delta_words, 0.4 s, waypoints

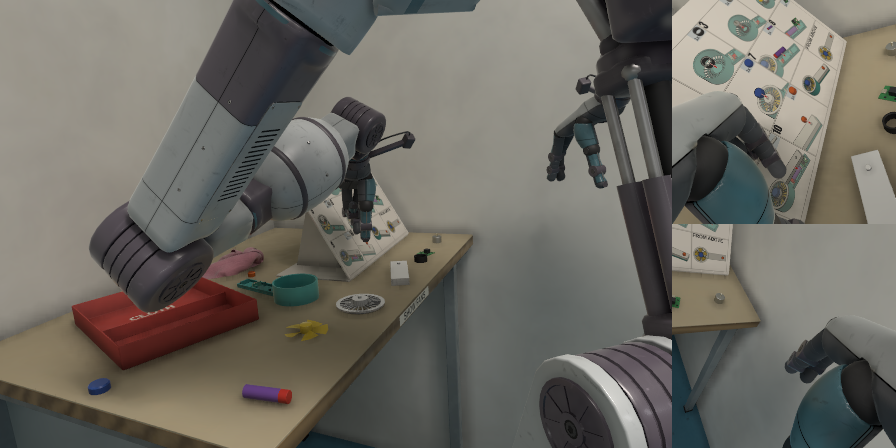R 497 170 1063, 0 100 0, -22 0 98, 119, tips 21 -14 152, 30 130 154, 6 130 155. L 32 243 1052, 0 100 0, 21 0 -98, 29, tips 22 -23 153, 22 -91 154, 8 -55 93. Base. Camera 358, -2 21 98, 100 8 0

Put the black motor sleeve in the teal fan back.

R right 0 tipaway 0t500500500i500500500m500500500 L right 131 down 48 away 94 tipaway 0 close 1t500500500i500499500m500500500 B500500500
